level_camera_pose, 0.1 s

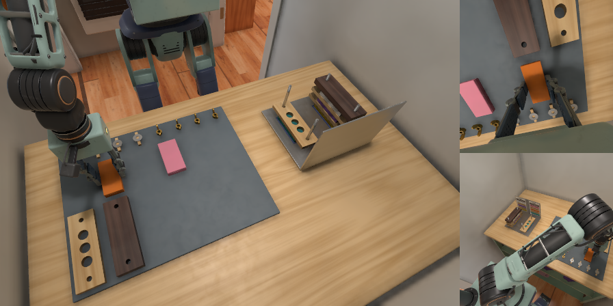R -273 572 291, 0 100 0, -92 0 -40, 45. Base. Camera 605, 4 84 53, 100 -5 0
R432643323500600500408500460045 B500500500

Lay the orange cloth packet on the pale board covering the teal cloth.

R432639323500600500408500460038
